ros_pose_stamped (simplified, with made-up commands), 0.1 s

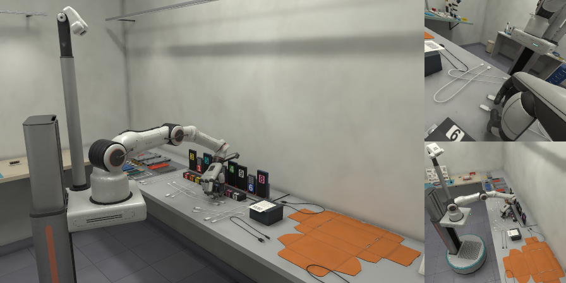R 625 231 799, 12 -24 -96, -86 -50 2, 4, tips 24 49 155, 26 85 157, 9 62 105, -14 57 94, -30 56 84. Base. Camera -6 -1375 1538, 34 91 -24, 94 -35 -1
pose: {position: {x: 0.6247, y: 0.2307, z: 0.7987}, orientation: {x: 0.860, y: -0.492, z: 0.111, w: 0.076}}
gripper: {position: 0.0035}
thumb: {thumb_x: 0.0241, thumb_y: 0.0488, thumb_z: 0.1548}
index: {index_x: 0.0256, index_y: 0.0853, index_z: 0.1570}
middle: {middle_x: 0.0087, middle_y: 0.0619, middle_z: 0.1055}
ring: {ring_x: -0.0138, ring_y: 0.0568, ring_z: 0.0939}
little: {little_x: -0.0303, little_y: 0.0556, little_z: 0.0845}
base: {forward: 0.0000, left: 0.0000, turn_left: 0.000}

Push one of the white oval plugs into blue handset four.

pose: {position: {x: 0.6253, y: 0.2297, z: 0.7965}, orientation: {x: 0.862, y: -0.488, z: 0.111, w: 0.076}}
gripper: {position: 0.0031}
thumb: {thumb_x: 0.0242, thumb_y: 0.0489, thumb_z: 0.1548}
index: {index_x: 0.0255, index_y: 0.0849, index_z: 0.1569}
middle: {middle_x: 0.0086, middle_y: 0.0621, middle_z: 0.1058}
ring: {ring_x: -0.0139, ring_y: 0.0568, ring_z: 0.0938}
little: {little_x: -0.0301, little_y: 0.0556, little_z: 0.0847}
